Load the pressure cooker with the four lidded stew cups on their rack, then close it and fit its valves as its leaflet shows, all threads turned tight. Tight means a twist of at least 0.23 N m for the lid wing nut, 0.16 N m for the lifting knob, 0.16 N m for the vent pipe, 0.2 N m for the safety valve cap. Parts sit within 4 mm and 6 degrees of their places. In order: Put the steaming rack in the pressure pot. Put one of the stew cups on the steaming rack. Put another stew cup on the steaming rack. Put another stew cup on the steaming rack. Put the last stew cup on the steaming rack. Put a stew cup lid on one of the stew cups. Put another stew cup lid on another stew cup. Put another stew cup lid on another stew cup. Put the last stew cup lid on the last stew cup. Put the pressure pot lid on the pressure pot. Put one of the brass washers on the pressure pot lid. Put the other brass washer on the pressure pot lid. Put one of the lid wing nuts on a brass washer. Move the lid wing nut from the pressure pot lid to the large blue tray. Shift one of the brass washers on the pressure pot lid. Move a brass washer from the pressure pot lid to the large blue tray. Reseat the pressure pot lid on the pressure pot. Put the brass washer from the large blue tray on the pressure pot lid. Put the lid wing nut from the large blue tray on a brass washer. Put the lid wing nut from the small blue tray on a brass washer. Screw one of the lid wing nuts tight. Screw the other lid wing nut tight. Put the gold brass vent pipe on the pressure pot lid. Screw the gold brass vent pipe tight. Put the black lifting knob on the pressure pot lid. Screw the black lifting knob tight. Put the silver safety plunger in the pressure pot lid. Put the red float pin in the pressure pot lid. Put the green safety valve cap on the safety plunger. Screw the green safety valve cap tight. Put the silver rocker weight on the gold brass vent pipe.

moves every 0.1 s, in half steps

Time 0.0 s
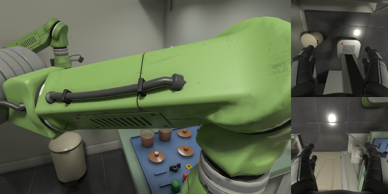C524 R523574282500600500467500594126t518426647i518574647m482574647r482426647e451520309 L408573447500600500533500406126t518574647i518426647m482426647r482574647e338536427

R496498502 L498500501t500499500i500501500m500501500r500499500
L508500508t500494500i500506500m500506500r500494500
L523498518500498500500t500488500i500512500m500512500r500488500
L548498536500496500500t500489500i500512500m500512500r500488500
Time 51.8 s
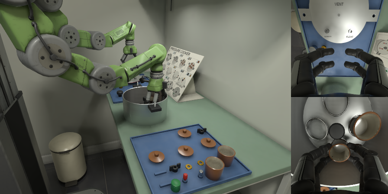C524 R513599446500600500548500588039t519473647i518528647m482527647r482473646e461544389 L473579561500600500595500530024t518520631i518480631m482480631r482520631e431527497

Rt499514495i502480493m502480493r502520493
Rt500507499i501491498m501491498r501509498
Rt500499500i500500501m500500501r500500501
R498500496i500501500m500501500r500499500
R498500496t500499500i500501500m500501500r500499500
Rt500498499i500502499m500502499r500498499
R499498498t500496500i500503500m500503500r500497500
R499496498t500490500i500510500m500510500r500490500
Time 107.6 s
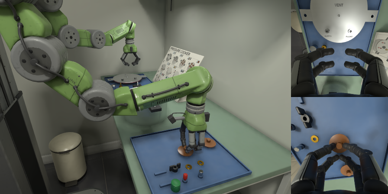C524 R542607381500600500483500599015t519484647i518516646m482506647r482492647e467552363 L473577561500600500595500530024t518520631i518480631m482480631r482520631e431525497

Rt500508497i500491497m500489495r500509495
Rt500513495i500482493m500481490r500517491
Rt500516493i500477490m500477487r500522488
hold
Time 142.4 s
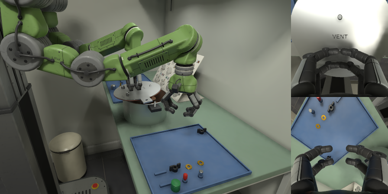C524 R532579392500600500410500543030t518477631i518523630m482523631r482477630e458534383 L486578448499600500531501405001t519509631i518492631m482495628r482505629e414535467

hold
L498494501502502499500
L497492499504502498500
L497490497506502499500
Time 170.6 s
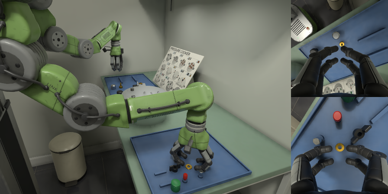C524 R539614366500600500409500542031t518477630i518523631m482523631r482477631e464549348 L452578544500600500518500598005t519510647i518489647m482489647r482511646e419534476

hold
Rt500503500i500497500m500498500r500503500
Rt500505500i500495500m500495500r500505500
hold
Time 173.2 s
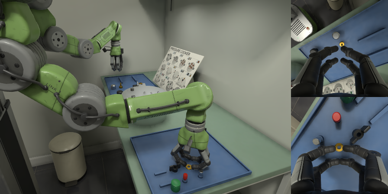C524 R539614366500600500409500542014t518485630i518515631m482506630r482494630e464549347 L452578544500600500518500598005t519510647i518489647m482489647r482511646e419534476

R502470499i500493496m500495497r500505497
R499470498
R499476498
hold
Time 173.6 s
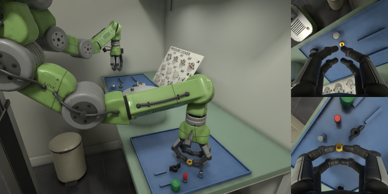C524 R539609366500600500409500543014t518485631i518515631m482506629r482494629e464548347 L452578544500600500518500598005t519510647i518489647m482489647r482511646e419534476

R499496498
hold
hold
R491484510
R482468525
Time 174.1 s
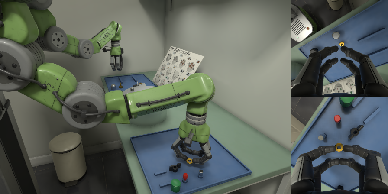C524 R539607367500600500409500542014t518485631i518515631m482506629r482494629e464548348 L452578544500600500518500598005t519510647i518489647m482489647r482511646e419534476

R468450548
R458440570
R447434590
R439432602
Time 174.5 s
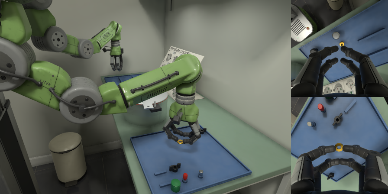C524 R531596380501600500409501542014t518484631i518515631m482506629r482494629e460545350 L452578544500600500518500598005t519510647i518489647m482489647r482511646e419534476

R436432606
R435434608
R434440611
R434448611
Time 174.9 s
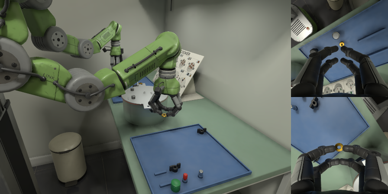C524 R519583403501600499409501542014t518484631i518515631m482506629r482494629e459541357 L452578544500600500518500598005t519510647i518489647m482489647r482511646e419534476

R436464606
R443484592
R457500568
R473508540
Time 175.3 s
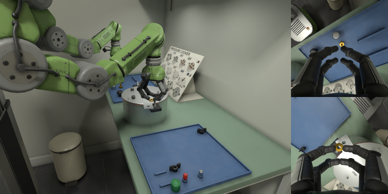C524 R508578422500600499409501542014t518484631i518515631m482506629r482494629e460538366 L452578544500600500518500598005t519510647i518489647m482489647r482511646e419534476

R487506516
R494502507
hold
hold
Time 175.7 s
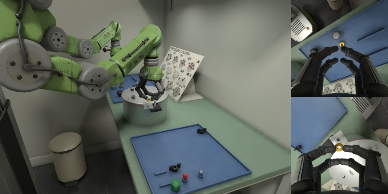C524 R506579425500600500409500542014t518484631i518515631m482506629r482494629e460539367 L452578544500600500518500598005t519510647i518489647m482489647r482511646e419534476

hold
hold
hold
R499498494
R498500490
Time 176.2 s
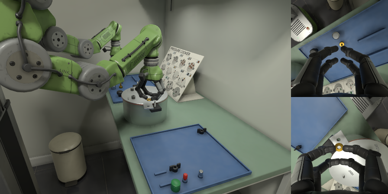C524 R506579425500600500409500542014t518484631i518515631m482506629r482494629e460539367 L452578544500600500518500598005t519510647i518489647m482489647r482511646e419534476

R497500488
R494502487
R496500486e495496493
R496500486500502500500e494494492 Le501498502
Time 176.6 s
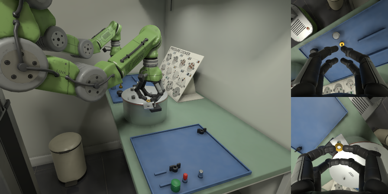C524 R506580423500600500410500543014t518484631i518515631m482506629r482494629e459539365 L452578544500600500519500598005t519510647i518489647m482489647r482511646e419534476

R496502486
R495504489
R497504493
R498506496
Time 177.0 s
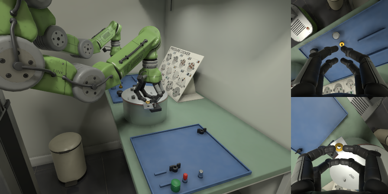C524 R505581421500600500410500543014t518484631i518515631m482506629r482494629e458539363 L452578544500600500518500598005t519510647i518489647m482489647r482511646e419534476

R499508498
R499510498
R498510496
R498510496
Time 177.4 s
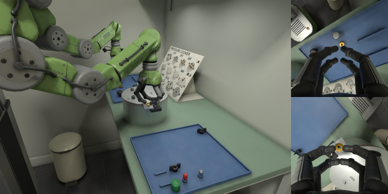C524 R505583421500600500410500543014t518484631i518515631m482506629r482494629e458540363 L452578544500600500518500598005t519510647i518489647m482489647r482511646e419534476

R499508498
R499510498
R499510498
R498508496
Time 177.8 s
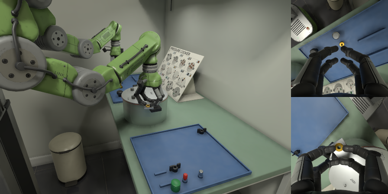C524 R505585421500600500410500543014t518484631i518515631m482506629r482494629e458542363 L452578544500600500518500598005t519510647i518489647m482489647r482511646e419534476

hold
hold
R499498498i500495497m500496498r500504498
Rt500501499i500498499m500498499r500502499
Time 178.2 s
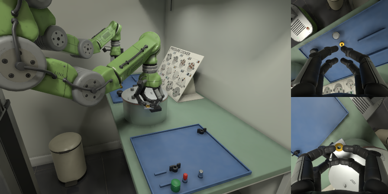C524 R505585421500600500410500543014t518485631i518515631m482506629r482494629e458542363 L452578544500600500518500598005t519510647i518489647m482489647r482511646e419534476

Rt500499500i500501500m500501500r500499500
hold
R498496496t500498500i500503500m500502500r500498500
Rt500494500i500506500m500510500r500489500
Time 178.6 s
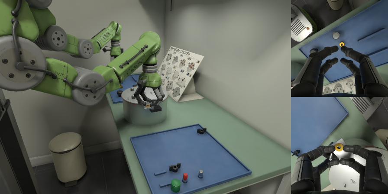C524 R505585421500600500410500543017t518483631i518516631m482508630r482493630e458542363 L452578544500600500518500598005t519510647i518489647m482489647r482511646e419534476

R498494496t500494500i500507500m500513501r500487501
R499492498t500497500i500504500r500489501
R501482497i500501500
R501472497r500497500
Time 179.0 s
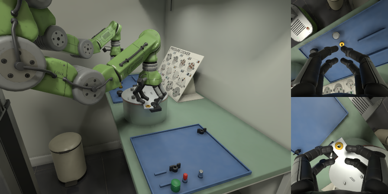C524 R505582421500600500410500543027t518478631i518521631m482520631r482480631e458541363 L452578544500600500518500598005t519510647i518489647m482489647r482511646e419534476

R498466496
R498470496
R498482496
R499492498
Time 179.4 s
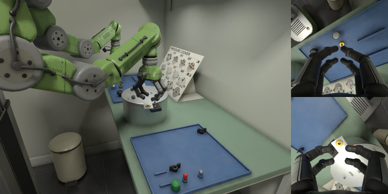C524 R505578421500600500410500543027t518479631i518521631m482521631r482479631e458538364 L452578544500600500518500598005t519510647i518489647m482489647r482511646e419534476

hold
hold
hold
Rt500494506i500506506m500506506r500494506
Rt500483513i500522515m500522515r500478515
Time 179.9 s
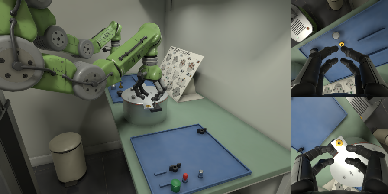C524 R505578421500600500410500543034t518475634i518525634m482524634r482476634e458538364 L452578544500600500518500598005t519510647i518489647m482489647r482511646e419534476

Rt500465516i500541516m500541516r500459516
Rt500457510i500545509m500545509r500455509
Rt500468503
Rt500482498m500515498r500485498
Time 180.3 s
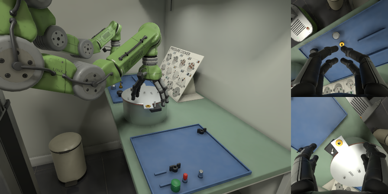C524 R505578421500600500410500543121t518433648i518570648m482570648r482430648e458538364 L452578544500600500518500598005t519510647i518489647m482489647r482511646e419534476

Ri500504499
hold
R501498497t500505500i500498500m500498500r500503500
R513490494500504500500t500513500i500492500m500492500r500508500
R529482492500512500500t500513500i500488500m500488500r500512500
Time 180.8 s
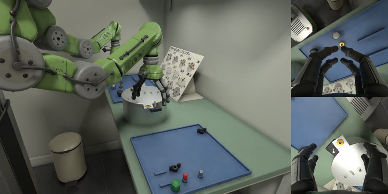C524 R506577421500600500410500544122t518433647i518570647m482570647r482430647e459537364 L452578544500600500518500598005t519510647i518489647m482489647r482511646e419534476

R557484486500528500500t500509500i500489500m500489500r500511500
R584490482500544500500t500506500i500490500m500490500r500511500e545482518 Le501502502
R608500478500556500500t500504500i500489500m500489500r500511500e561484520
R621508477501560497500t500504500i500489500m500489500r500511500
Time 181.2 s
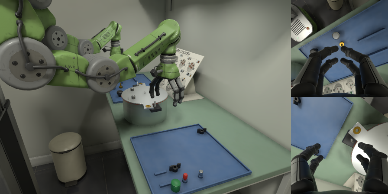C524 R525576417499600500429500571094t518444647i518554647m482554647r482447647e468534367 L452578544501600500519500598005t519510647i518489647m482489647r482511646e419534476

R619530478501560497500t500505500i500489500m500489500r500511500
R614548477501556497500t500507500i500489500m500489500r500511500
R606566479501554497500t500508500i500489500m500489500r500511500
R600572479501550497500t500508500i500489500m500489500r500512500
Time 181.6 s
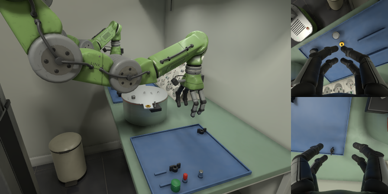C524 R548586413499600499462500593073t518452647i518541647m482541647r482460647e483535371 L452578544500600500519500598005t519510647i518489647m482489647r482511646e419535476

R585570481501546497500t500508500i500488500m500488500r500512500
R570562485502538495500t500508500i500488500m500488500r500512500
R545548489502524495500t500509500i500488500m500488500r500511500
R523534492t500512500i500494500m500494500r500506500
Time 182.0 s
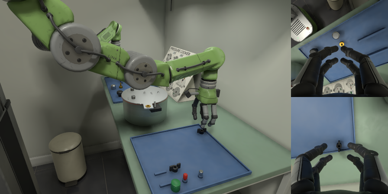C524 R560597411499600499483501599052t518461647i518529647m482529647r482472647e493533372 L452578544500600500519500598005t519510647i518489647m482489647r482511646e419535476

R507518497501504497500t500512500i500495500m500495500r500504500
R501508497t500505499i500497499m500497499r500502499
Rt500503499i500492498m500492498r500508498
Rt500502500i500499500m500499500r500501500
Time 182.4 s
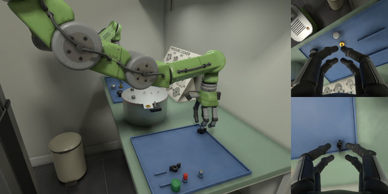C524 R561600410500600499485501599036t518471646i518523646m482523646r482477646e494533372 L452578544500600500518500598005t519510647i518489647m482489647r482511646e419535476

Rt500504500
Rt500504501
Rt500502500i500497499m500497499r500503499
Rt500501500i500501500m500501500r500499500
hold
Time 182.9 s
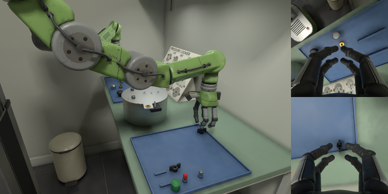C524 R561600410500600500485500599031t518476646i518523647m482523647r482477646e494533372 L452578544500600500518500598005t519510647i518489647m482489647r482511646e419535476

hold
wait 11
R497506497t500505500i500495500m500495500r500505500
R497514497
R497524497503502501500t500505500i500495500m500495500r500505500
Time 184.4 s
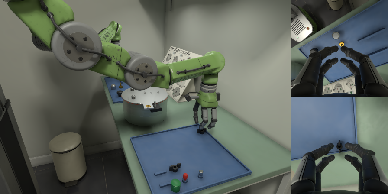C524 R561601410500600500485500599028t518478646i518522647m482522647r482478647e494533372 L452578544500600500518500598005t519510647i518489647m482489647r482511646e419535476

R497528497t500505500i500495500m500495500r500505500
R496528495t500505500i500495500m500495500r500505500
R498518496t500505500i500495500m500495500r500505500
R498510496t500505500i500495500m500495500r500505500
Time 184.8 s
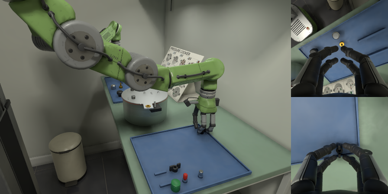C524 R561607410500600500486500599014t518485646i518515647m482515647r482485647e494534372 L452578544500600500518500598005t519510647i518489647m482489647r482511646e419535476

Rt500505500i500495500m500495500r500505500
Rt500505500i500495500m500495500r500505500
Rt500505500i500494500m500494500r500505500
Rt500505500i500494500m500494500r500505500
